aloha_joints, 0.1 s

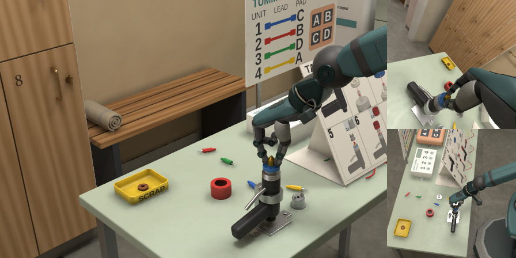R joints -20 -5 125 23 0, 473 164 161, 0 0 -100, 94 33 0, 2, tips 12 34 125, 18 58 126, 7 44 71. Torso joints 488. Camera -244 815 704, 75 -49 -44, -57 -82 -5
[-0.344, -0.095, 2.187, 0.406, 0.004, 0.02, 0.012, 0.034, 0.125, 0.018, 0.058, 0.126, 0.007, 0.044, 0.071, 0.488]

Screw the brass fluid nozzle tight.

[-0.344, -0.096, 2.187, 0.407, 0.003, 0.00, 0.019, 0.046, 0.121, 0.017, 0.046, 0.122, 0.007, 0.044, 0.071, 0.488]
